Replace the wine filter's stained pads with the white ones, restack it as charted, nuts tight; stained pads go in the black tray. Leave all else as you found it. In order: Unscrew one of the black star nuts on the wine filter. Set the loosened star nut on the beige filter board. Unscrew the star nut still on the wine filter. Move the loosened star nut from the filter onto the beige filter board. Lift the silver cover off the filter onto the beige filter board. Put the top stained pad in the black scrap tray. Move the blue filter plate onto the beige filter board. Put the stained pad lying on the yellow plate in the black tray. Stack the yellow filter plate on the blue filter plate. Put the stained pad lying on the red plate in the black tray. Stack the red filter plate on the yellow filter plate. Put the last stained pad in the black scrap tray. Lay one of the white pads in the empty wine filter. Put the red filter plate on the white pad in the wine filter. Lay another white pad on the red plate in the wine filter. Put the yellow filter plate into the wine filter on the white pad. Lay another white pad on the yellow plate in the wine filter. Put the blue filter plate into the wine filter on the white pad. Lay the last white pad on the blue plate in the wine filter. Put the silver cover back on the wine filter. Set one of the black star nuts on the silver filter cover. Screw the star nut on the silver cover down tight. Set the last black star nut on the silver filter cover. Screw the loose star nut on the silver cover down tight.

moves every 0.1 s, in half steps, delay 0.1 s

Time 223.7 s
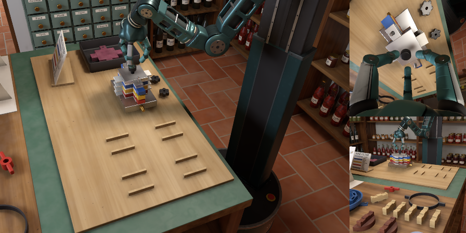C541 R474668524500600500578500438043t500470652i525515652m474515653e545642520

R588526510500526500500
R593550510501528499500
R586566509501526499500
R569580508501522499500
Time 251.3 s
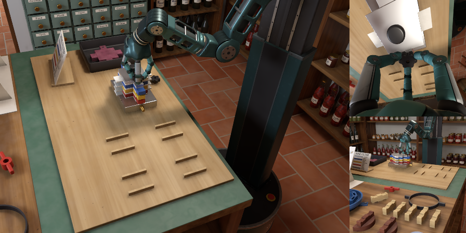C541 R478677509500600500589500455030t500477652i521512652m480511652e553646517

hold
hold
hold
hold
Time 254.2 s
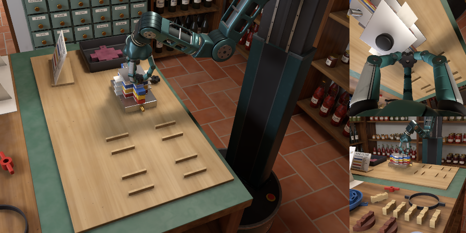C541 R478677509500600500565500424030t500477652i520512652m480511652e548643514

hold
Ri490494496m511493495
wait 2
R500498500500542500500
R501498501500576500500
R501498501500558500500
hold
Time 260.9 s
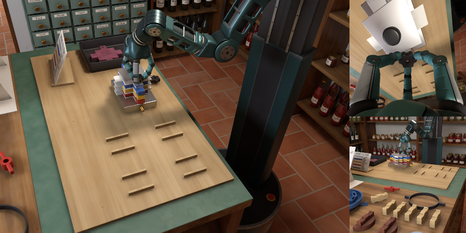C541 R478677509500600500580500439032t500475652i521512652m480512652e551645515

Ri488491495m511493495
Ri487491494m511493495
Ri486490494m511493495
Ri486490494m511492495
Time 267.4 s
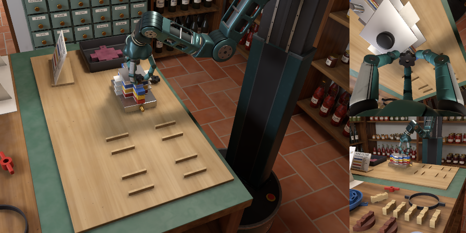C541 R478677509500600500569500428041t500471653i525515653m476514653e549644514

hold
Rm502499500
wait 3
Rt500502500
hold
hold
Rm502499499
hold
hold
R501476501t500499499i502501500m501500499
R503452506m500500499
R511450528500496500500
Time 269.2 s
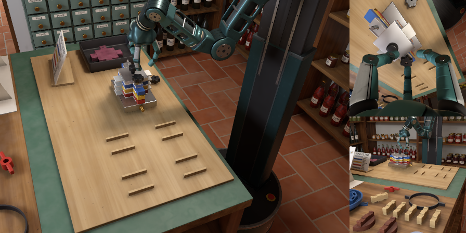C541 R482667520500600500572500431044t500470652i527516653m475515652e550645518

R534534593501488499500
R531554584500490500500
R527570571500490500500
R520584553501492501500
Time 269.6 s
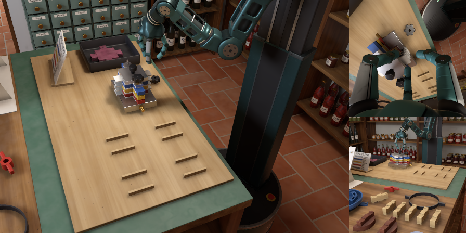C541 R489674540500600500578500438044t500470652i526515652m474515652e560649526

R514590537501496501500
R510580521
R503560509
R500532503501498501500
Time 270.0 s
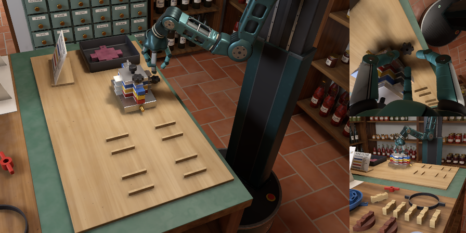C541 R493692549500600500581500441044t500469652i526515652m474515652e570651527

hold
R501500499500500500500
hold
hold
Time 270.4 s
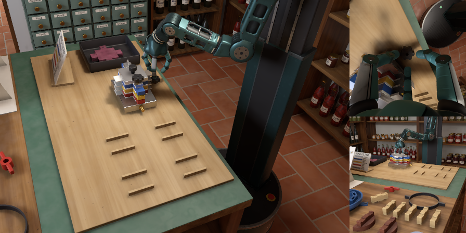C541 R493696549500600500581500441044t500469652i526515652m474515652e571651527

hold
hold
hold
hold
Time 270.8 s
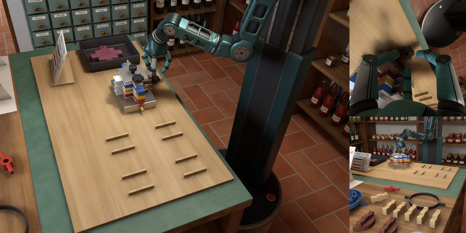C541 R493696549500600500581500441044t500469652i526515652m474515652e571651527

hold
hold
hold
hold
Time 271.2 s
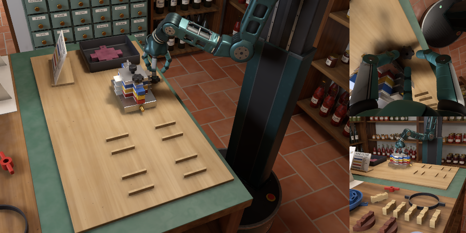C541 R493696549500600500581500441044t500469652i526515652m474515652e571651527

R499518501
R497536500t500502500i498499500m502499500
R497542500t500508500i493496500m507496500
R499536499t500504500i498499500m502499500
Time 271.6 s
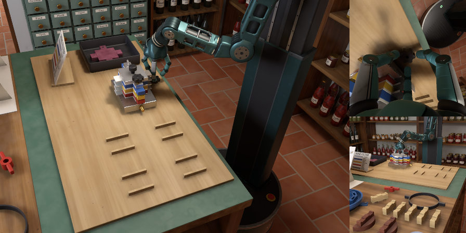C541 R492701549500600500581500441042t500471652i526515652m475515652e571651527

R500522500t500504499i494497498m506497498
Rt500509496i488493495m511493495
Rt500513494i483490492m517490492
Rt500512495i485491493m515491493
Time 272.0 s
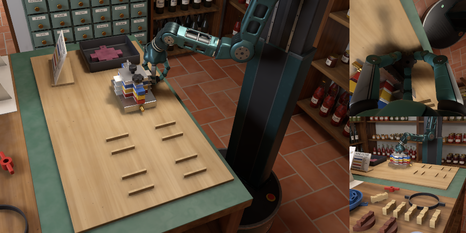C541 R492705549500600500581500441030t500477651i520512651m480512651e572651527

Rt500511496
hold
hold
hold
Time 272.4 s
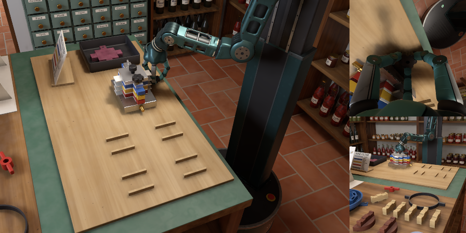C541 R492705549500600500581500441029t500477651i520511651m480511651e572651527

hold
hold
R500478500
R499454499
R494428497
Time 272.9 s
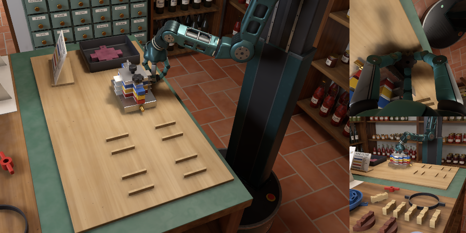C541 R492702549500600501581500441029t500477651i520511651m480511651e572651527

R487410496500498500500
R478404491
R468404487500496500500
R458410482
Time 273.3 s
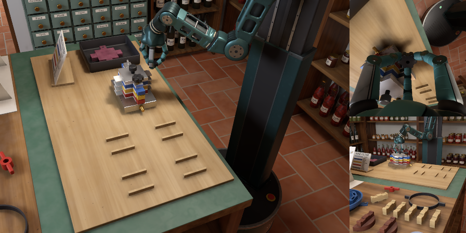C541 R489683547499600501582501442029t500477651i520511651m480511651e566650528

R449416479499494499500
R438428473500492497500
R430442471500492500500
R430474471500494500500
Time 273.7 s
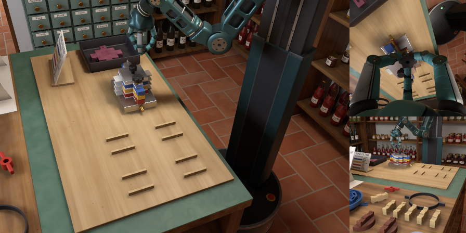C541 R477666542500600501584500446029t500477651i520511651m480511651e549645528

R437504472500494500500
R459528481
R480538491
R496528499
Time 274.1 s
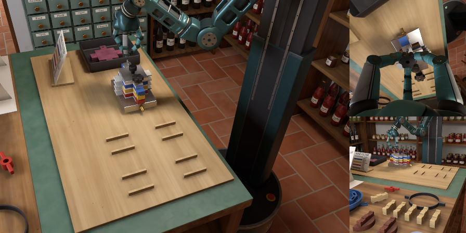C541 R466668537501600501586500449029t500477651i520511651m480511651e539640526

hold
hold
hold
hold
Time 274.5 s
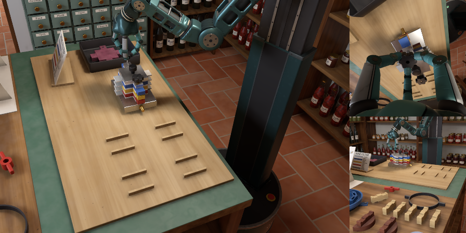C541 R465670537500600501586500449029t500477651i520511651m480511651e540640526

hold
hold
hold
hold
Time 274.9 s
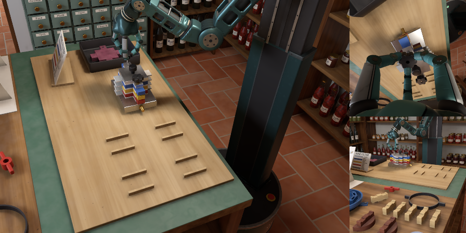C541 R465670537500600501586500449029t500477651i520511651m480511651e541640526

hold
hold
hold
hold
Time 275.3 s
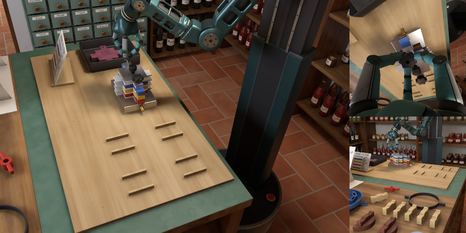C541 R465670537500600501586500449029t500477651i520511651m480511651e541640526

hold
hold
hold
R499504499500498500500
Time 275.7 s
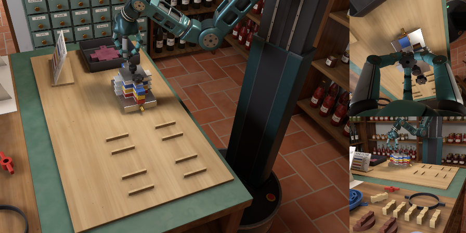C541 R465670537500600501586500449029t500477651i520511651m480511651e541640526

R499508499
R500512500
R500512500
R500508500
